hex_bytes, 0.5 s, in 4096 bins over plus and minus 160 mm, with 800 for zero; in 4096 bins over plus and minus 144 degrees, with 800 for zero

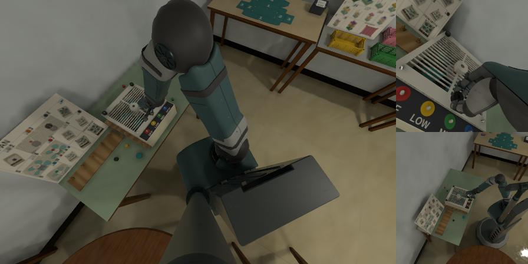R -276 661 379, 0 100 -1, -81 0 59, 15, tips 15 31 124, 24 61 126, 6 62 125. Base. Camera 1573, 0 93 36, 100 0 0

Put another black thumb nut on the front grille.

2FD9118807FE8018A4FEF800800800800800800800800800800800800
